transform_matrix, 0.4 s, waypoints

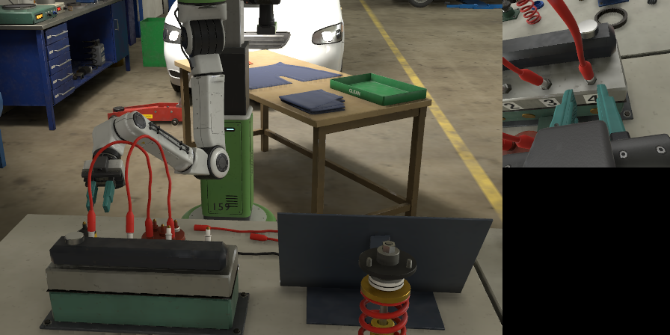R 852 -176 971, 86 8 -50, 9 -100 -2, 28. Base. Camera 2138 318 1578, -93 -9 -36, -9 100 -1
matrix: 0.500 0.087 0.862 0.852 0.028 -0.996 0.084 -0.176 0.866 -0.018 -0.500 0.971; gripper: 0.028
base: 0.000 0.000 0.000

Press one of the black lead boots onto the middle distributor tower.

matrix: 0.671 -0.170 0.721 0.769 -0.315 -0.947 0.070 -0.105 0.671 -0.274 -0.689 0.952; gripper: 0.036
